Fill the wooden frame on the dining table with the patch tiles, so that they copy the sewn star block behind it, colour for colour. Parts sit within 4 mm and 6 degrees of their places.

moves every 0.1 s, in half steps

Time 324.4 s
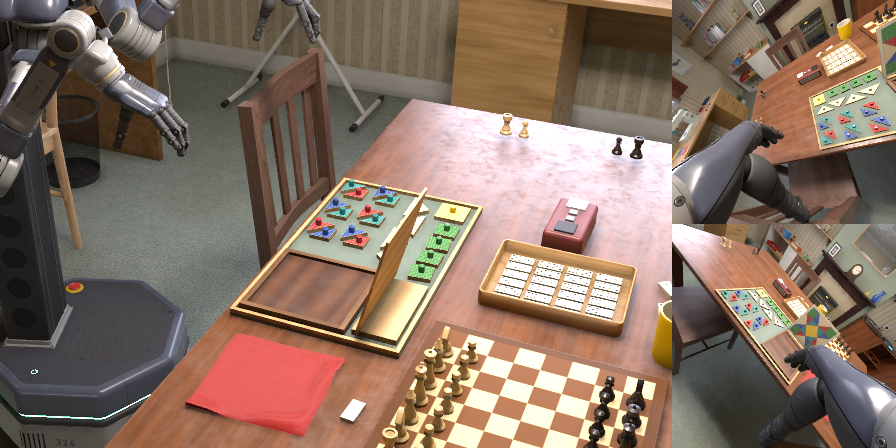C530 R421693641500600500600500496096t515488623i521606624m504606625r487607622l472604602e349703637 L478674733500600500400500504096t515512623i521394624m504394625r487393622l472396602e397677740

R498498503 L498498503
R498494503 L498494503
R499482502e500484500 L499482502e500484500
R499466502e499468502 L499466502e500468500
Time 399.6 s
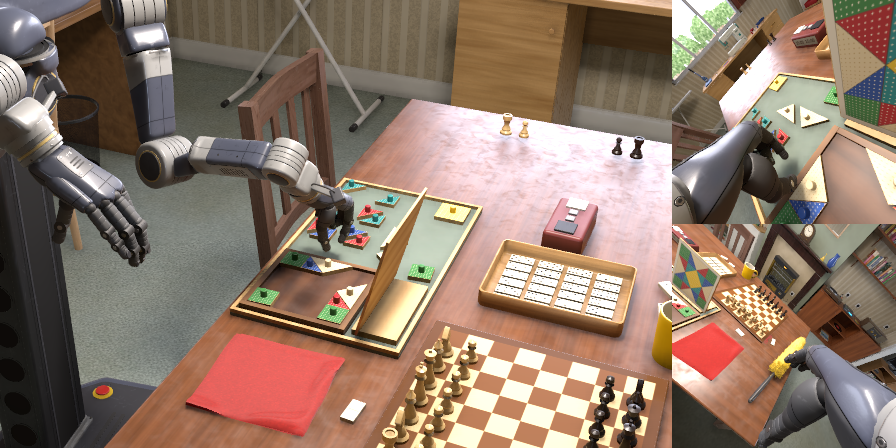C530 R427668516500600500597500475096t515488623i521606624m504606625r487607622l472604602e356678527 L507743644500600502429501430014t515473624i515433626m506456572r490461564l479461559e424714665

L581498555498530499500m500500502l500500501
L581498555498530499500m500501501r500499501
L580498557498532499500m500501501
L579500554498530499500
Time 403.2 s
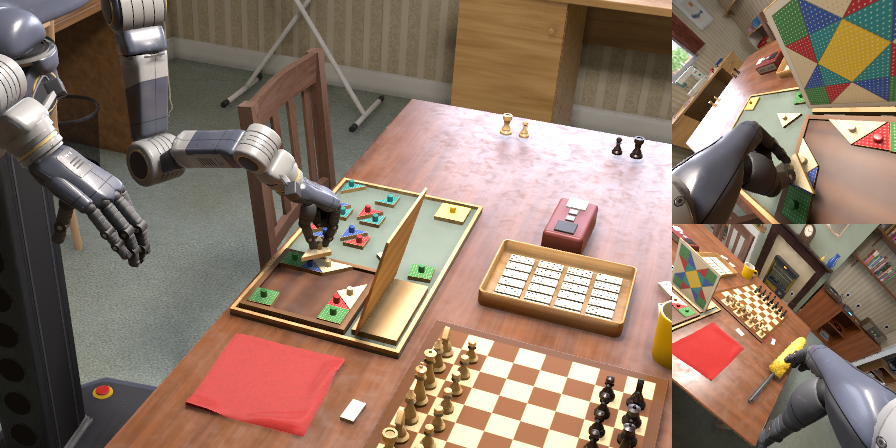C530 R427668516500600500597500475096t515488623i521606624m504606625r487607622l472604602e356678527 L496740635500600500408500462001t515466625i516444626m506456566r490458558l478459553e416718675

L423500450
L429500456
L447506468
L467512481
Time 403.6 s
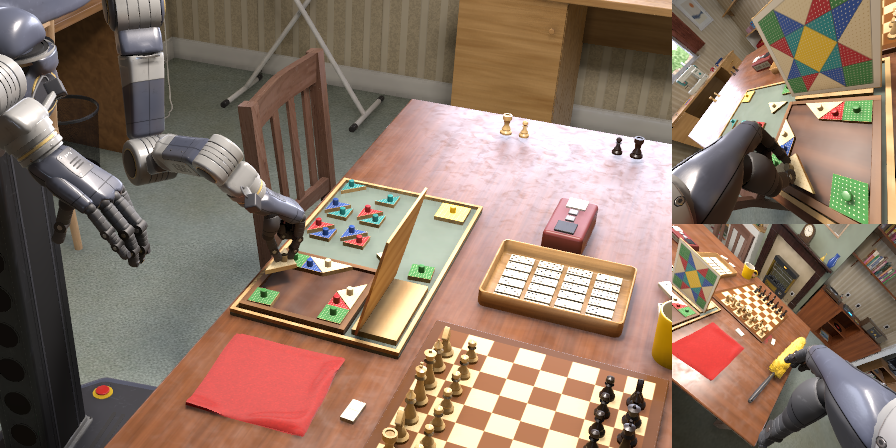C530 R427668516500600500597500475096t515488623i521606624m504606625r487607622l472604602e356678527 L481741625501600500408501462001t515466625i516444626m506456566r490458558l478459553e414718675

L484520492
L494522498
L499516502
hold
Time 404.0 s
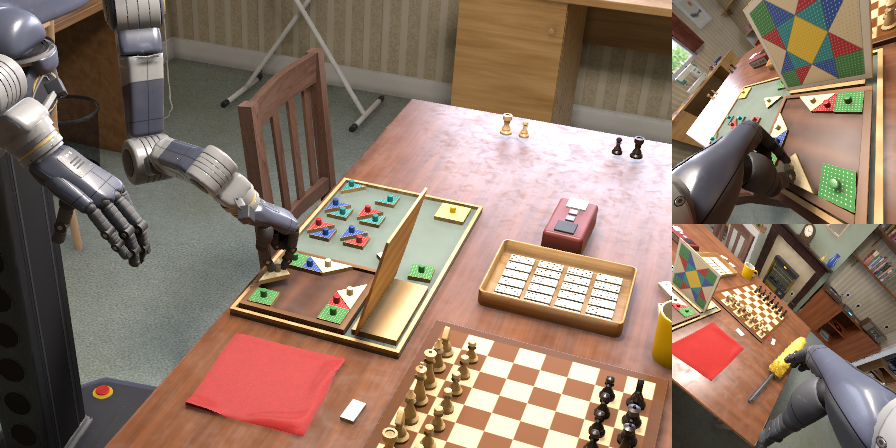C530 R427668516500600500597500475096t515488623i521606624m504606625r487607622l472604602e356678527 L479745624500600500408500462001t515466625i516444626m506456566r490458558l478459553e413718676

hold
hold
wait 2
L501500503500502500500
L501500503500504500500
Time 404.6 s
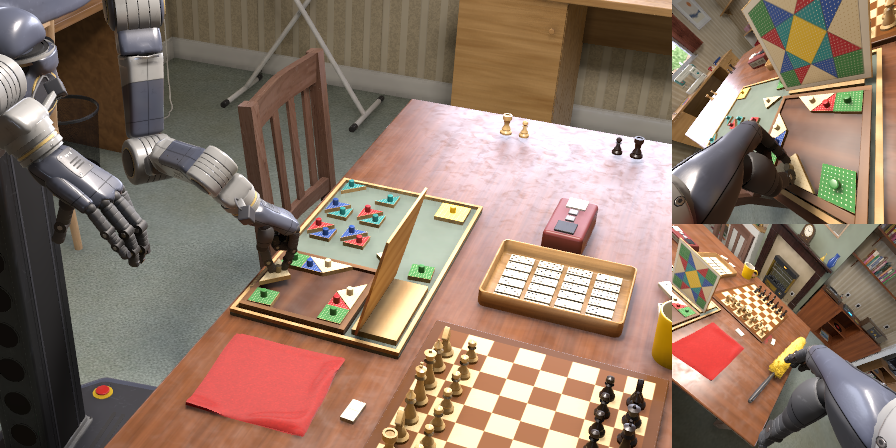C530 R427668516500600500597500475096t515488623i521606624m504606625r487607622l472604602e356678527 L479745624500600500407500462001t515466625i516444626m506456566r490458558l478459553e413718677

L501504503
L499510502
L498510503
L498508503
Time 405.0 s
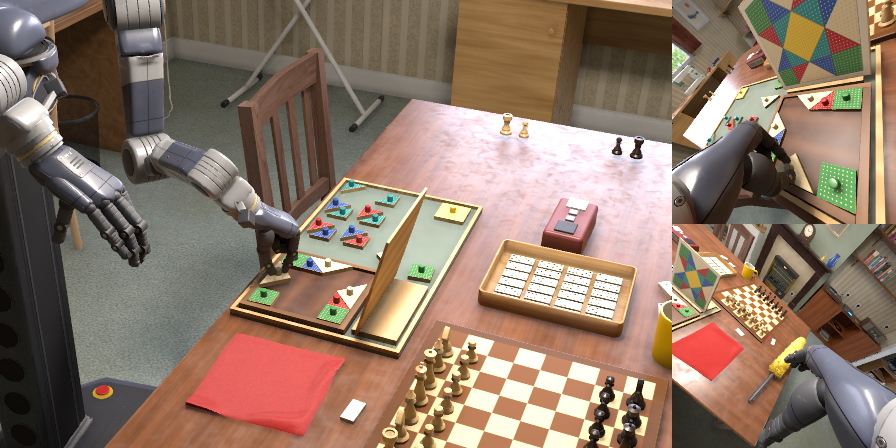C530 R427668516500600500597500475096t515488623i521606624m504606625r487607622l472604602e356678527 L479747624500600500407500463001t515466625i516444626m506456566r490458558l478459553e413719677

L498506503
hold
hold
Lt500493498
L499500502t500497499i500504499
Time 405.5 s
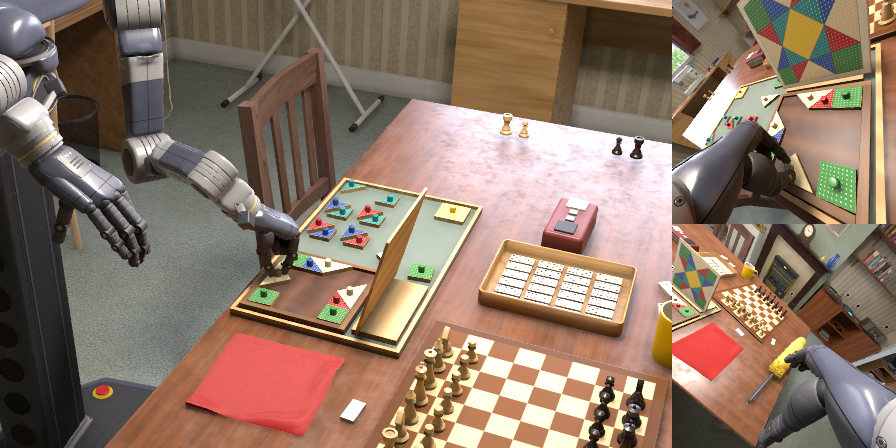C530 R427668516500600500597500475096t515488623i521606624m504606625r487607622l472604602e356678527 L479748624500600500407500463001t515466625i516444626m506456566r490458558l478459553e413719678

Lt500501500i500499500
Lt500502500i500498500
Lt501503500i500497500
L498496503t500503500i499496500
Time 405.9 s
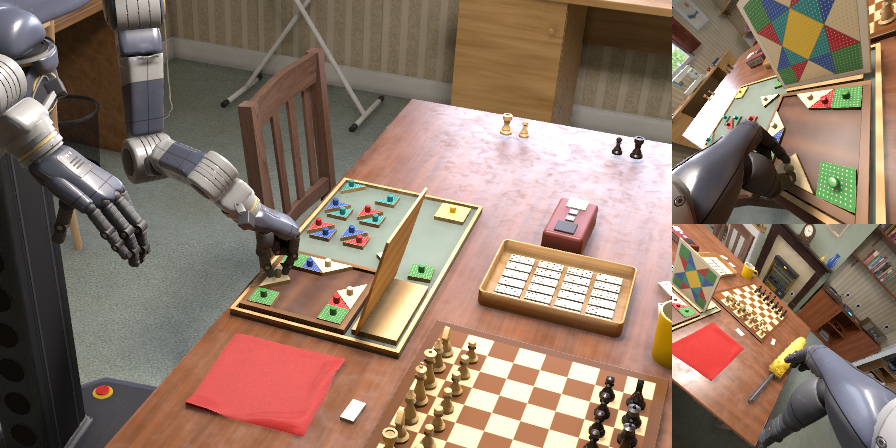C530 R427668516500600500597500475096t515488623i521606624m504606625r487607622l472604602e356678527 L479748624500600500407500463005t515469625i516442626m506456566r490458558l478459553e413719678

L498494503t500507500i499491500m500500502r500500502l500500502
L499482502t500504500m500499504l500501504
L501472503m500500504r500501506l500501503
L507478514i500498499m500499504l501502504
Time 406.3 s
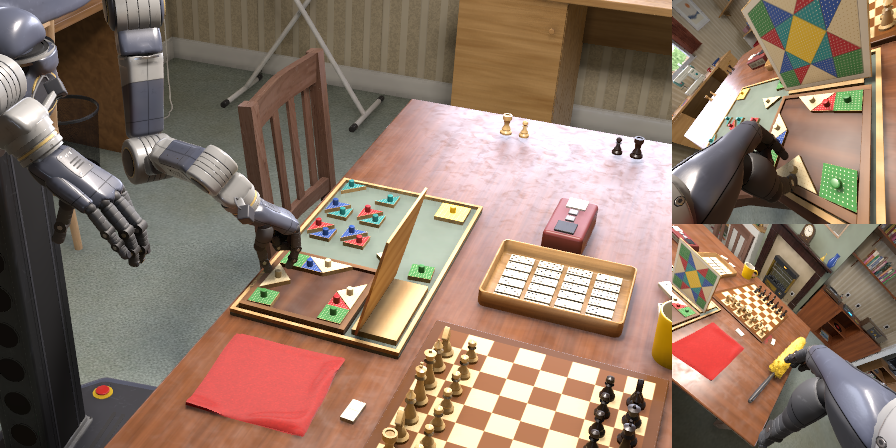C530 R427668516500600500597500475096t515488623i521606624m504606625r487607622l472604602e356678527 L479745624500600500407500463014t515474625i515433626m506456569r490459560l478460556e413719677

L516490530i500500499m500500502r500501505
L529496550t500499500m500500502r500500502l501501503
L543498569500498500500m500500502r500500502
L554498581
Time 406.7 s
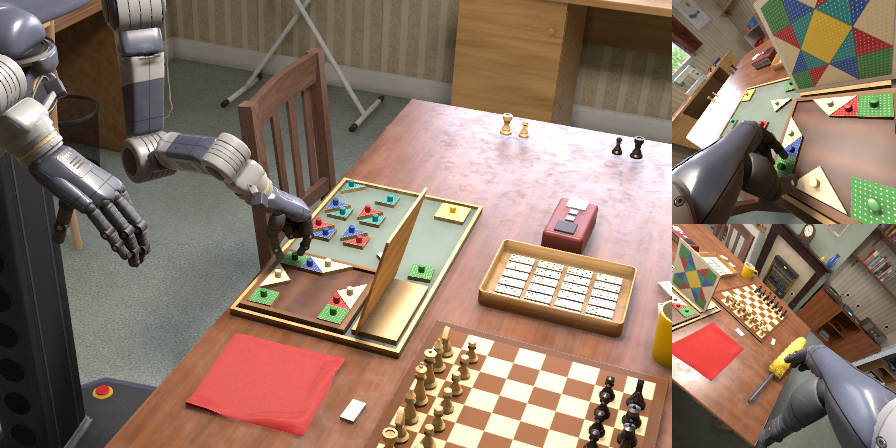C530 R427668516500600500597500475096t515488623i521606624m504606625r487607622l472604602e356678527 L486743634500600500407500463013t515473625i515433625m507456572r490460565l479461559e412719681

L557500588m500500502
L556500589
L556498589
L558498591m500501501
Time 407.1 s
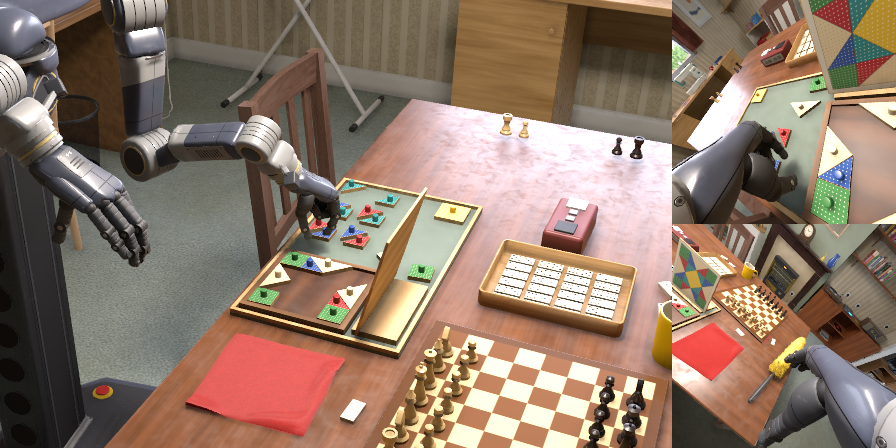C530 R427668516500600500597500475096t515488623i521606624m504606625r487607622l472604602e356678527 L497743651499600500407499463013t515473625i515433625m507456573r490460566l479461559e412720684

L558500591
L558500591498498499500
L556498589
L556498589e528494475
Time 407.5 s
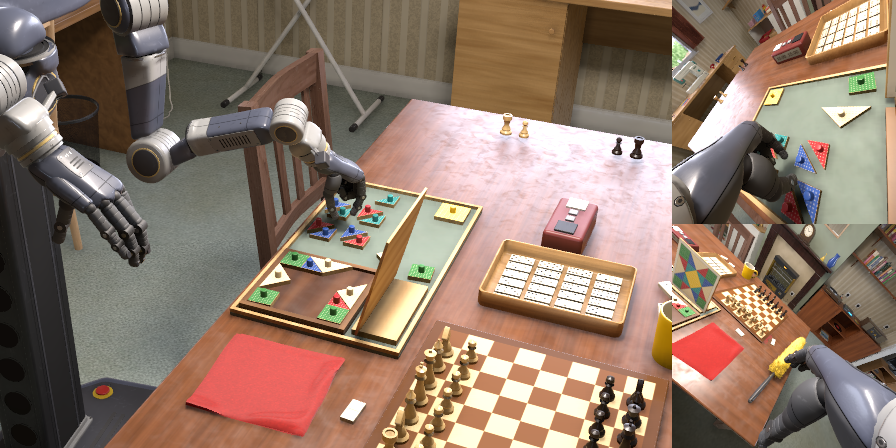C530 R427668516500600500597500475096t515488623i521606624m504606625r487607622l472604602e356678527 L511743673499600499408499462013t515473625i515433625m507457574r490460566l479461559e416719682

L556500587
L545510573
L533516555501498498500
L516510530
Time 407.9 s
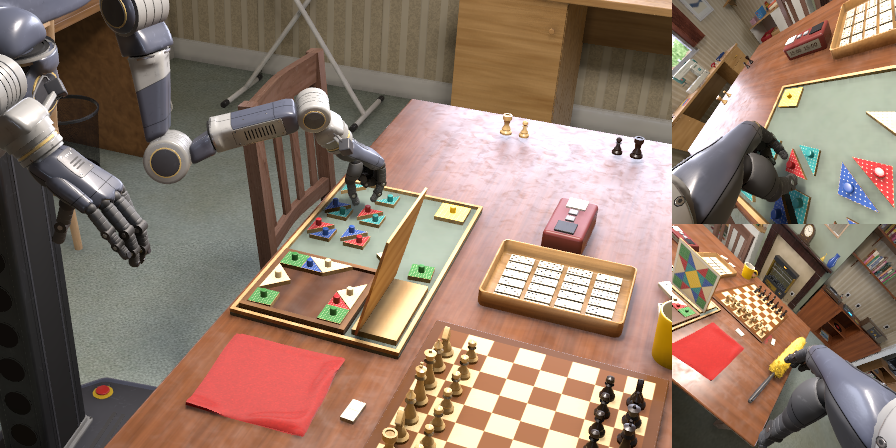C530 R427668516500600500597500475096t515488623i521606624m504606625r487607622l472604602e356678527 L522745689499600499408499461013t515473625i515433625m507457574r490460566l479461559e423717678

L503502509
L499500502
hold
L500502500t500495500i500503500
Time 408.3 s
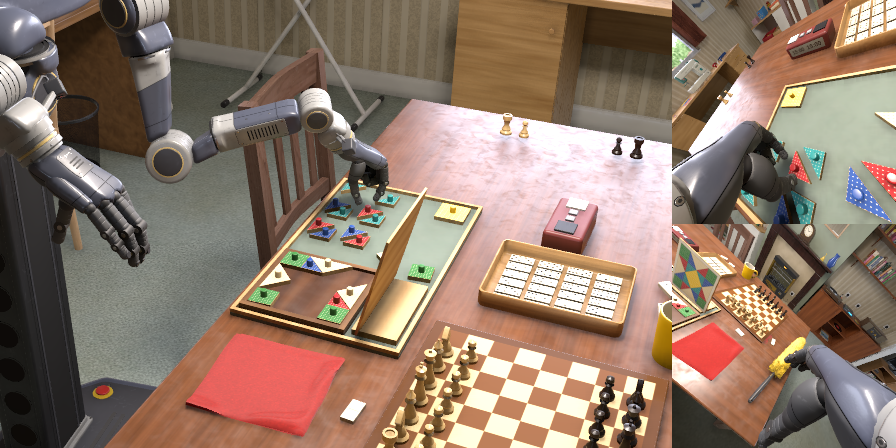C530 R427668516500600500597500475096t515488623i521606624m504606625r487607622l472604602e356678527 L522746690500600500408500461013t515473625i515433625m507457574r490460566l479461559e423717678

L500512500t500494500i500504500
L502520501i500504500
L501522503t500495500i500504500
L501516503t500495500i500504500
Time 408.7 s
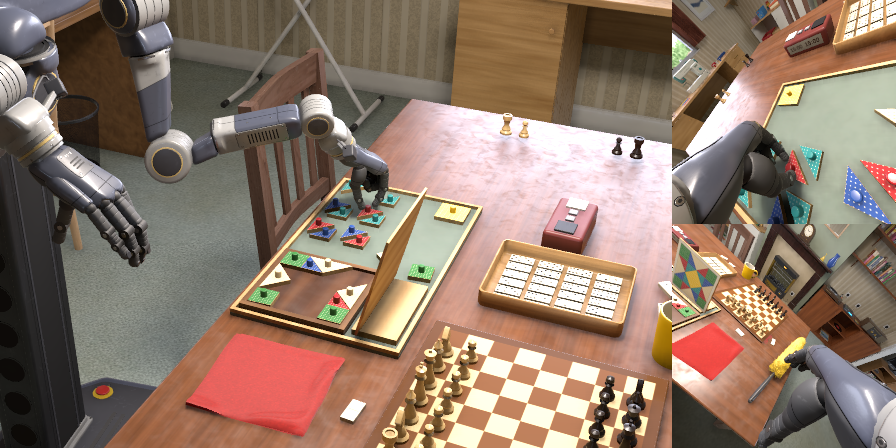C530 R427668516500600500597500475096t515488623i521606624m504606625r487607622l472604602e356678527 L523749690500600500408500461005t515467625i515437625m507457574r490460566l479461559e423718678

L499508502t500495500i500504500
Lt500495499i501505500
Lt500497499i500502499
Lt501493498i501506498m500500498r500500498l500500498
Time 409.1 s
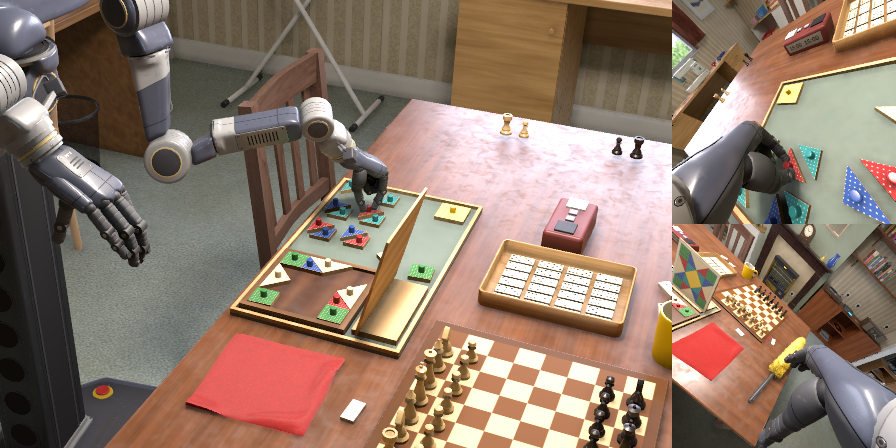C530 R427668516500600500597500475096t515488623i521606624m504606625r487607622l472604602e356678527 L523750690500600500408500461001t515464625i516440626m507457574r490460566l479461559e423718678

Lm500500497r500500497
Lt500493498i501507498l501500497
L499498502m500500497r500500497
L499486502m500500497r500500497l501499498
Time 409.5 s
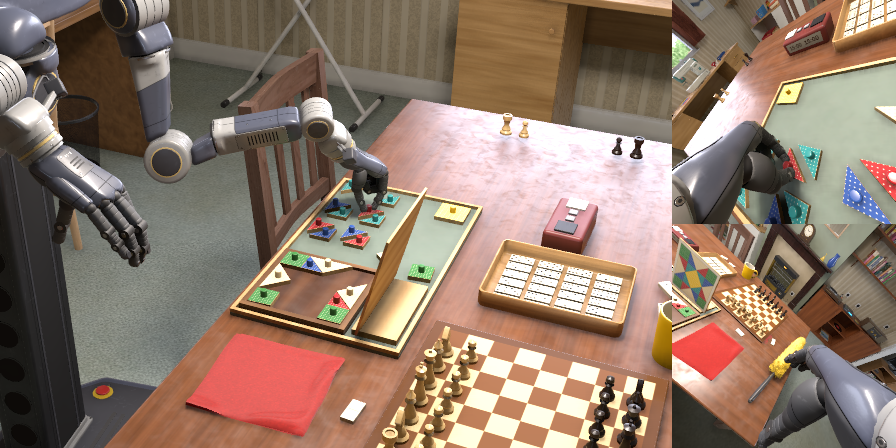C530 R427668516500600500597500475096t515488623i521606624m504606625r487607622l472604602e356678527 L523750690500600500408500461000t515463625i516440625m507457571r490460563l479461556e423718678

L497472501500502500500t501493498m500500497l500500498
L494464494500510500500m500500497r500500497l500499498
L490462486500520500500
L484470473500530500500m500500497r500499498l500499499
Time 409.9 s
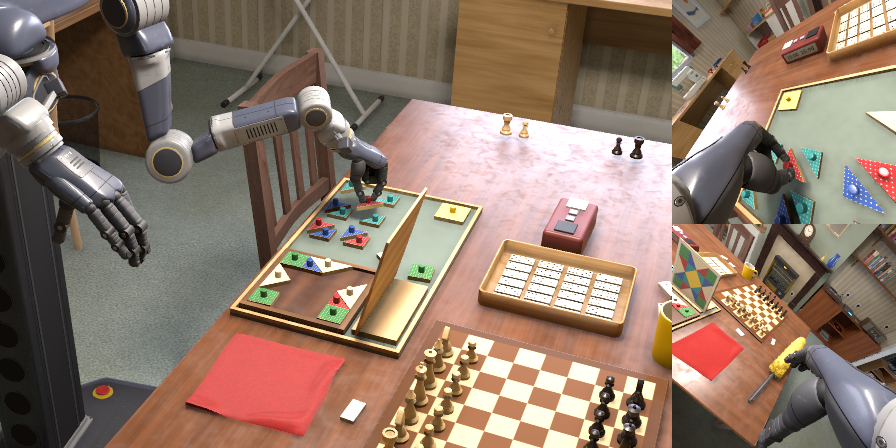C530 R427668516500600500597500475096t515488623i521606624m504606625r487607622l472604602e356678527 L522743688500600500405500468000t515463625i516440625m507456568r490460560l479460554e423717678

L478480461500534500500
L471490453500536500500
L469496449500538500500
L469500449498536499500
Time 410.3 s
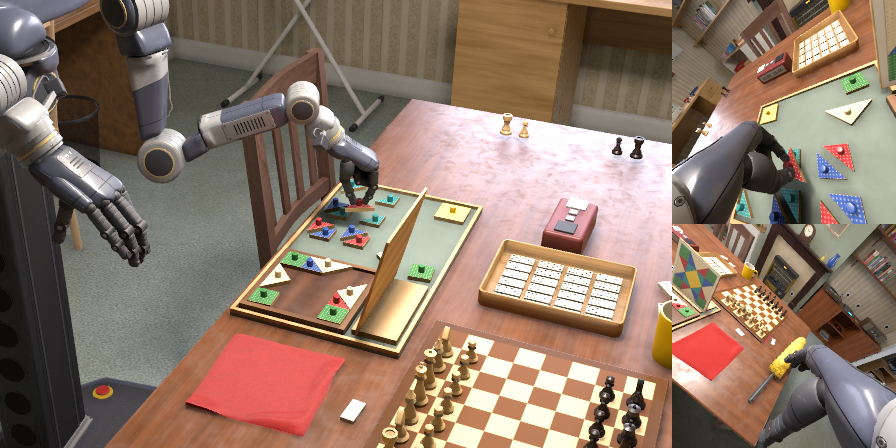C530 R427668516500600500597500475096t515488623i521606624m504606625r487607622l472604602e356678527 L517741679500600501400500492000t515463625i516440625m507456566r490459559l478459554e419719681

L469500446497536501500
L467500448499536502500
L466500449500536500500
L466500449500538500500
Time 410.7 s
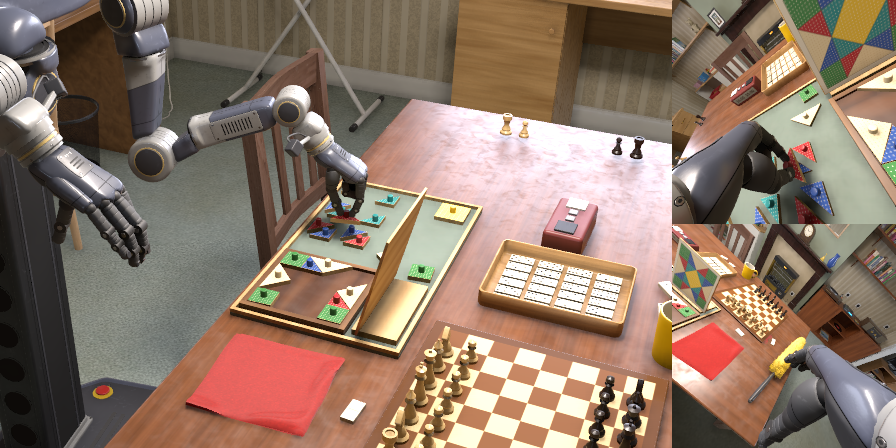C530 R427668516500600500597500475096t515488623i521606624m504606625r487607622l472604602e356678527 L511741667500600500402500519000t515463625i516440625m507456566r490459559l478459554e414719684

L466498449497538501500
L465500451497536501500
L465500451500536500500
L464498450500536500500
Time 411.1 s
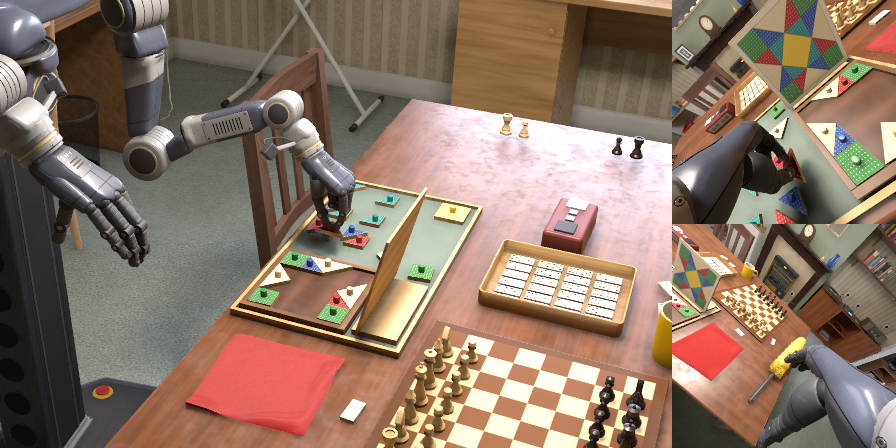C530 R427668516500600500597500475096t515488623i521606624m504606625r487607622l472604602e356678527 L502741654500600500413500549000t515463625i516440625m507456566r490459559l478459554e412720686

L464500450500536500500
L462500451500536500500
L462500451499536502500
L462498451499536502500
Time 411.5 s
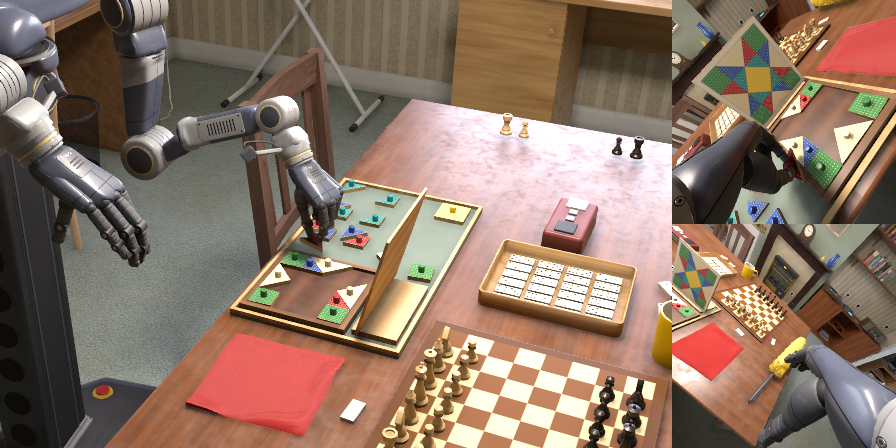C530 R427668516500600500597500475096t515488623i521606624m504606625r487607622l472604602e356678527 L494741643500600500430500571000t515463625i516440625m507456566r490459559l478459554e411720686

L463498454498536499500
L464500457498536499500
L466502461499536502500
L475504472499532502500
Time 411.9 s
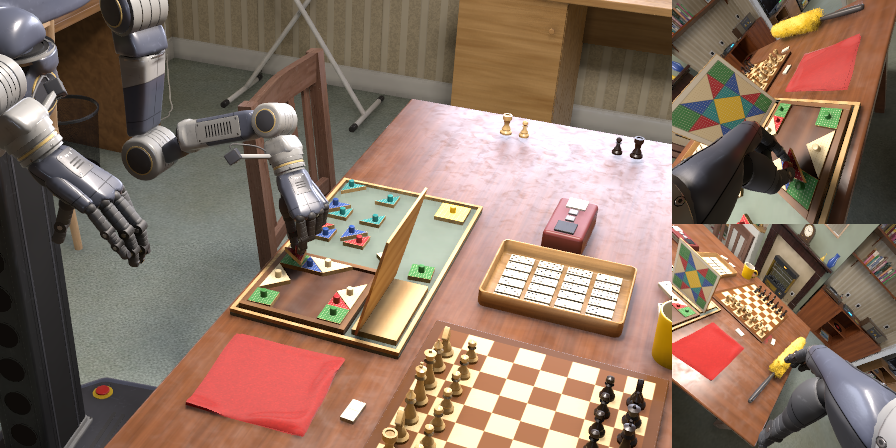C530 R427668516500600500597500475096t515488623i521606624m504606625r487607622l472604602e356678527 L487741633500600500452500588000t515463625i516440625m507456566r490459559l478459554e413720686

L483510482500524500500
L493518493500514500500
L497522501
L498514503
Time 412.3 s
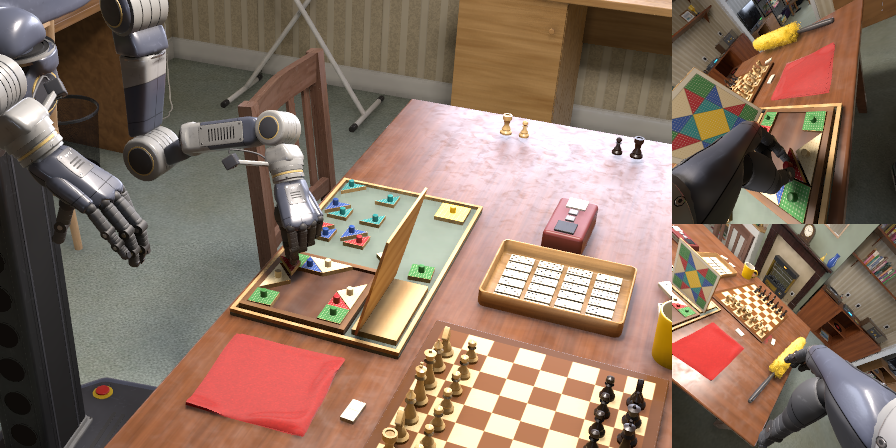C530 R427668516500600500597500475096t515488623i521606624m504606625r487607622l472604602e356678527 L485744630500600500463500593000t515463625i516440625m507456566r490459559l478459554e413720685

L498504503
L499500502
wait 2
L501500503
L502502504
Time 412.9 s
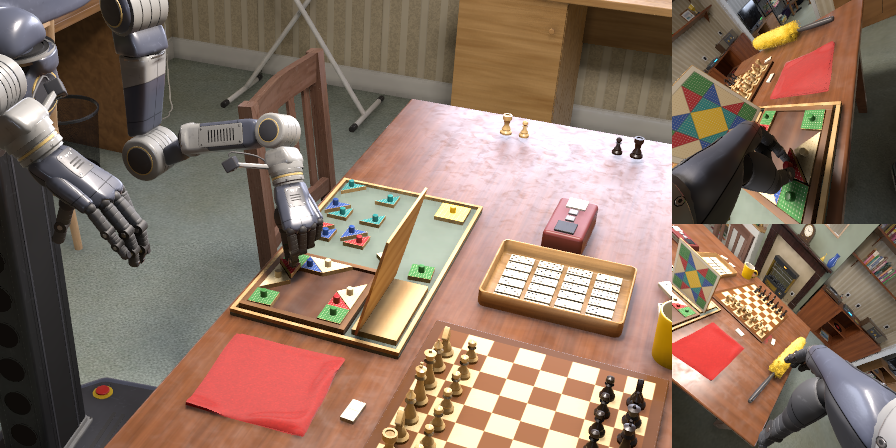C530 R427668516500600500597500475096t515488623i521606624m504606625r487607622l472604602e356678527 L485745630500600500463500593000t515463625i516440625m507456566r490459559l478459554e413720686

L502504504
L501508503
L498510503
L495508504
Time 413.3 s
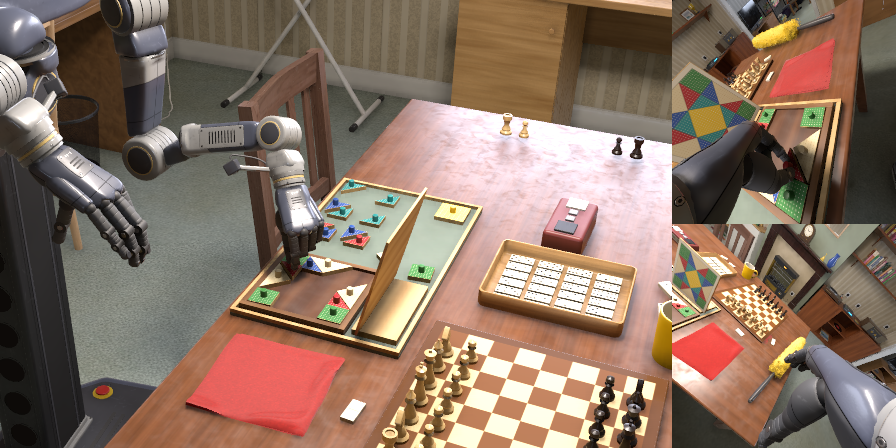C530 R427668516500600500597500475096t515488623i521606624m504606625r487607622l472604602e356678527 L485747630500600500463500593000t515463625i516440625m507456566r490459559l478459554e412720686

L494506506
L497504505
L498502503
hold
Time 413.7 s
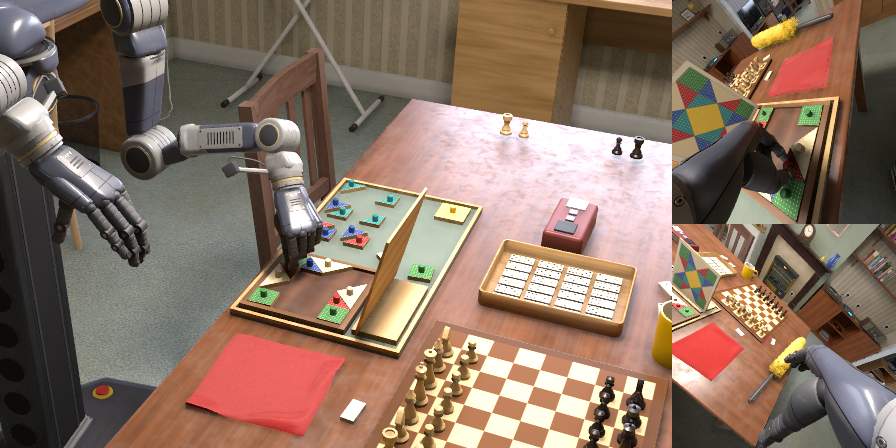C530 R427668516500600500597500475096t515488623i521606624m504606625r487607622l472604602e356678527 L485748631500600500463500593000t515463625i516440625m507456566r490459559l478459554e411720687

hold
Lm500499500r500499499l500500499
L499500502t500497499i500503499
Lt500501500i500499500m500501500r500501500l500500501
Lt500502500i500498500m500501500r500501501l500500501
L499498502t500503500i500497500
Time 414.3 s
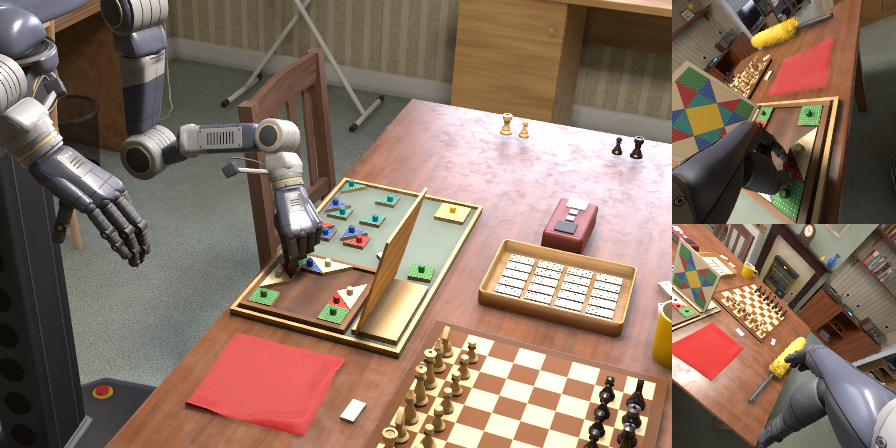C530 R427668516500600500597500475096t515488623i521606624m504606625r487607622l472604602e356678527 L484748631500600500463500593002t515465625i516438625m507457566r490459559l478460554e411720687

Lt500504500i499496500
L499494502t500508500i499494500m500500502r500500502l500500501
L499482502i499497500m499499504l501501503
L499470504500498500500i500499500m499500504l501501504
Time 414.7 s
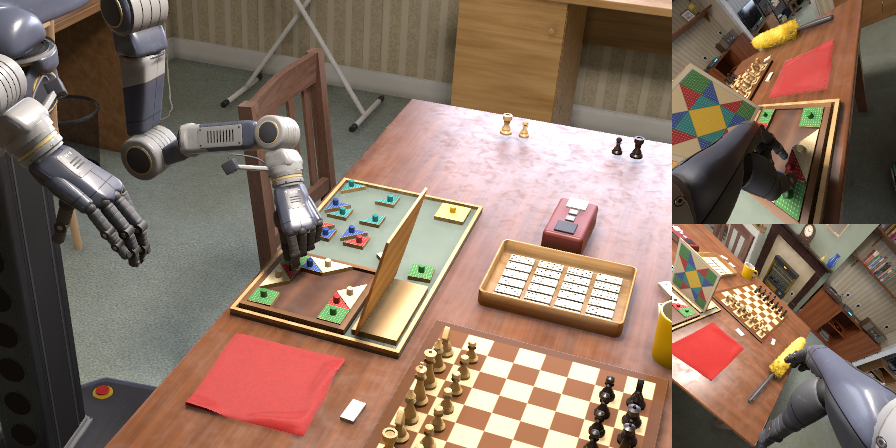C530 R427668516500600500597500475096t515488623i521606624m504606625r487607622l472604602e356678527 L484746631500600500463500593012t515472625i515433625m507456568r490459561l478460556e412720686

L505476515500490500500r500500502l501501504
L510486528500482500500m500500502r500500502
L520494549500476500500m500500502
L530498567498470499500m500500502r500500502l500500501
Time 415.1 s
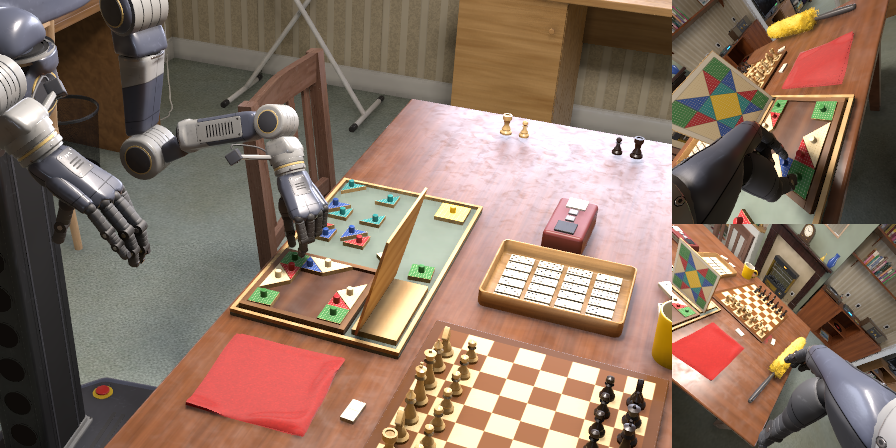C530 R427668516500600500597500475096t515488623i521606624m504606625r487607622l472604602e356678527 L487743637500600500452500588013t515473625i515433625m506457570r490459563l479461559e411720687

L534500580498468499500m500500502
L538500585500468500500m500500502r500500502
L538500587500468500500m500500502r500500502
L536502583500468500500m500500502
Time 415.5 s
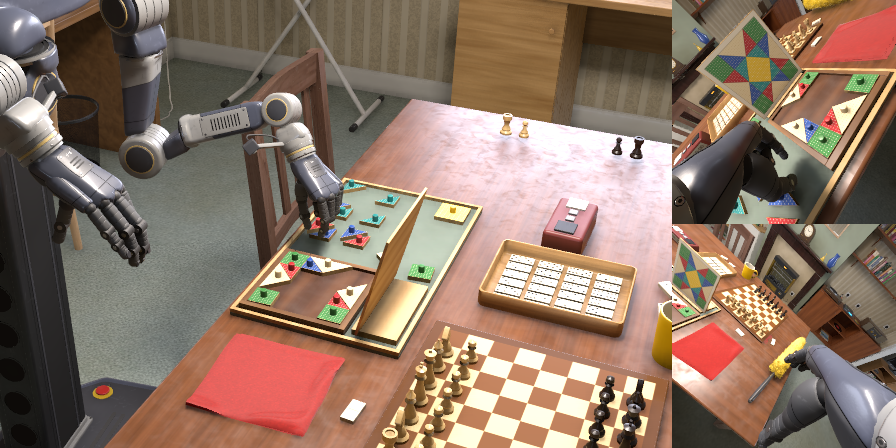C530 R427668516500600500597500475096t515488623i521606624m504606625r487607622l472604602e356678527 L496743657500600499430501571012t515473625i515434625m506457573r490459565l479461559e409720688

L530508570501472498500m500499502
L523514553501478498500
L512510529500488500500
L502504511
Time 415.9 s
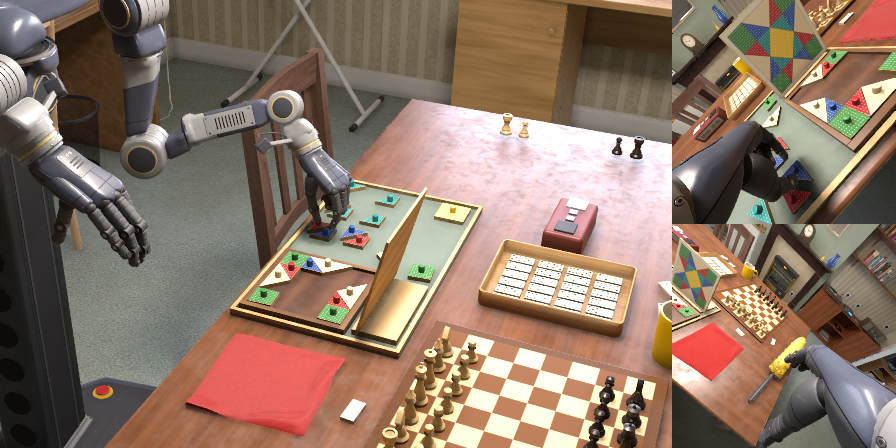C530 R427668516500600500597500475096t515488623i521606624m504606625r487607622l472604602e356678527 L500745666500600499421501561013t515473625i515434625m506456574r490459566l479461559e409720688

hold
hold
L500510500t500495500i500504500
L502522501t500494500i500505500
L501522503t500494500i500505500
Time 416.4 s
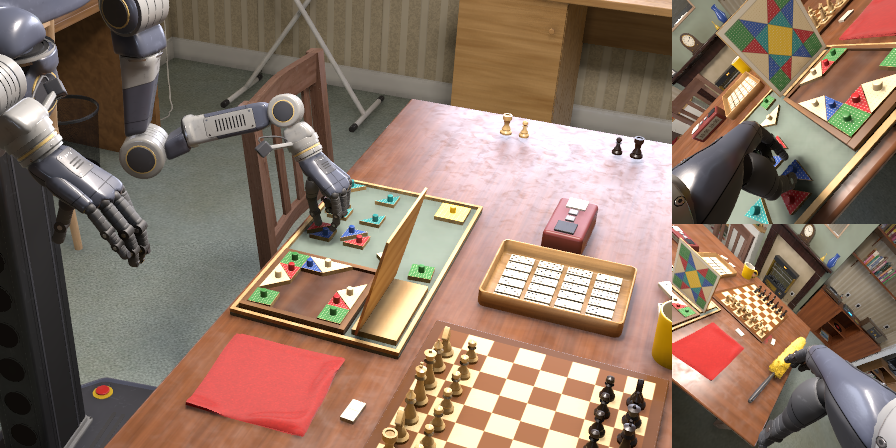C530 R427668516500600500597500475096t515488623i521606624m504606625r487607622l472604602e356678527 L501748666500600500421501561008t515470625i515436626m506456574r490459566l479461559e409720689

L501516503t500494500i501505500
Lt500495500i501505500
Lt500495500i501505500
Lt500498499i500502499
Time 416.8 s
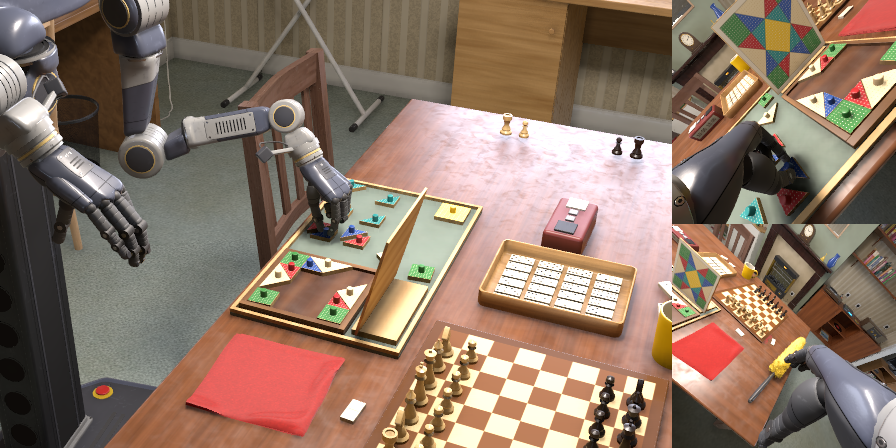C530 R427668516500600500597500475096t515488623i521606624m504606625r487607622l472604602e356678527 L501750666500600499421501561002t515465625i516440626m506456574r490459566l479461559e408720689

L498500503t501493498i501506498m500500498r500500499l500500499
Lt501493497i501507497m500500497r500500497l500500497
L499500502t501492498l501500497
L499498502i501507498m500500497r500500497
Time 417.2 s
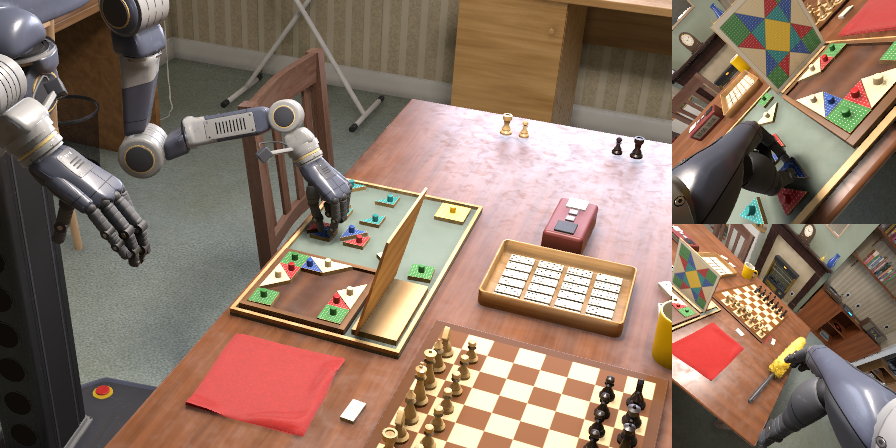C530 R427668516500600500597500475096t515488623i521606624m504606625r487607622l472604602e356678527 L501750666500600499421501561000t515464624i516441625m506456572r491459563l479461557e408720689

L499486502m500500497r499500497l501499498
L500472500m500500497l500500498
L500464488m500500497r500500497l500500498
L500462471500498500500m500500497r500499498l500499498
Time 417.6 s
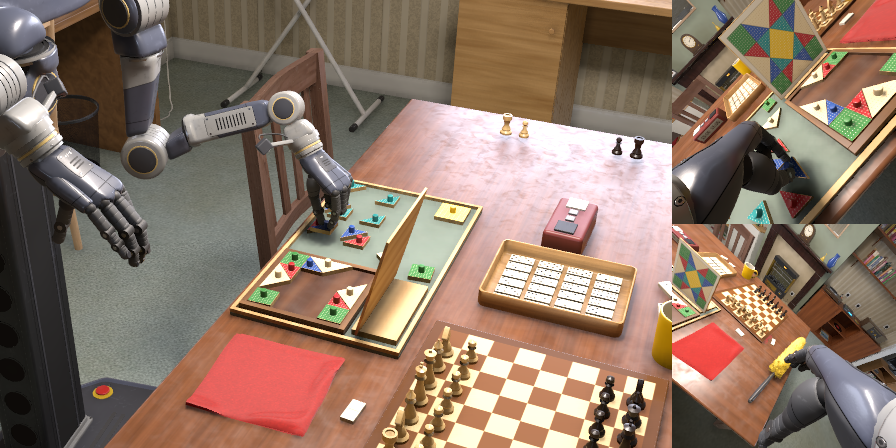C530 R427668516500600500597500475096t515488623i521606624m504606625r487607622l472604602e356678527 L501744664501600499421501561000t515464625i516441626m507456568r490460560l479460554e410720688

L498470448
L495480427
L489488414
L481496409e505498484
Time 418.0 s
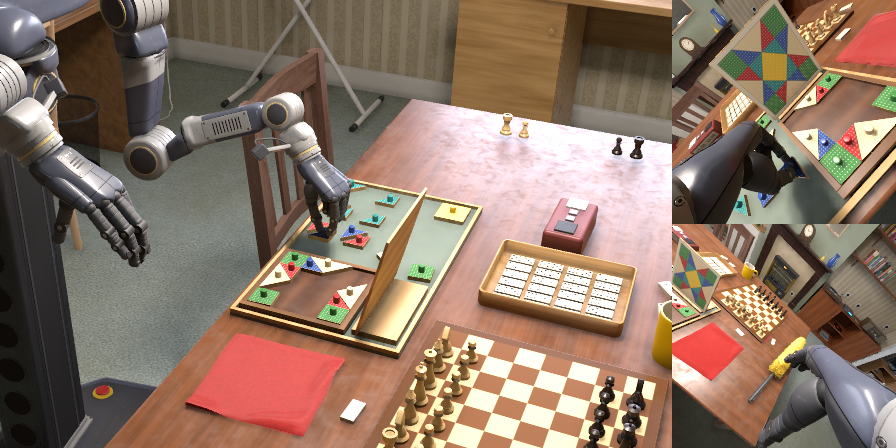C530 R427668516500600500597500475096t515488623i521606624m504606625r487607622l472604602e356678527 L500741647500600500420500560000t515464625i516441626m507456567r490459559l479459553e413720686

L471500409
L461498410500500500500
L452498416500498500500
L446500422
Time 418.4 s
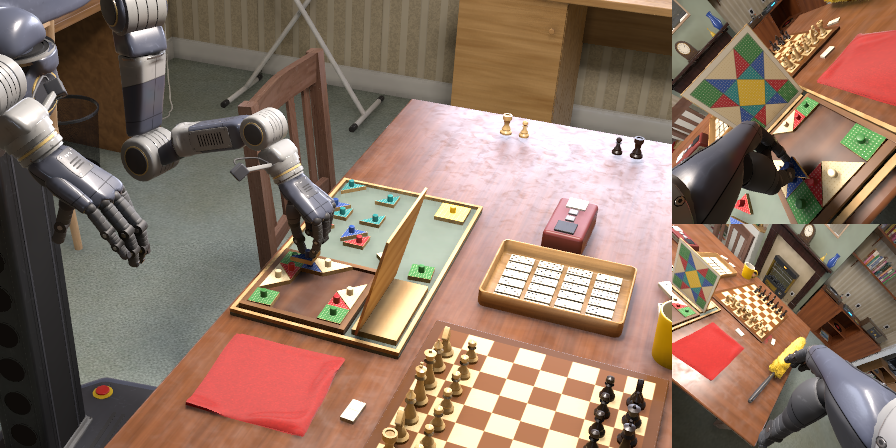C530 R427668516500600500597500475096t515488623i521606624m504606625r487607622l472604602e356678527 L491741627500600500420500560000t515464625i516441626m507456566r490459559l479459553e412720684

L441500433
L441500444
L454504460
L470510476
